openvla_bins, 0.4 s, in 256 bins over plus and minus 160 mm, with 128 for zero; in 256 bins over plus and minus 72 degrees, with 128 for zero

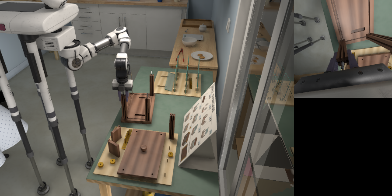R -136 6 1457, 1 84 54, 99 5 -10, 28. Base. Camera 965, -1 -84 -55

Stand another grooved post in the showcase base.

128 134 131 129 128 128 1 128 128 128
